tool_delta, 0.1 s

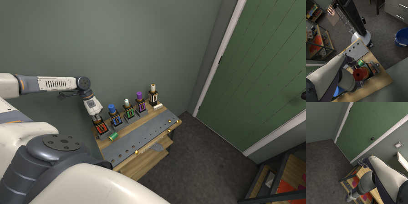R 587 373 -4, 0 100 0, 53 0 85, 96, tips 15 -12 123, 21 106 124, 4 106 125, -13 107 122, -28 104 102. L -366 536 437, -22 93 29, -57 -36 74, 37, tips 17 -19 125, 24 -73 125, 6 -70 126, -10 -42 56, -22 -42 51. Base. Head 32 44. Camera 765, 0 69 72, 100 0 0

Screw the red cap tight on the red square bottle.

R500500500 L500505487499500500512t499507500i500493500m500490500r500501502l500500501 B500500500
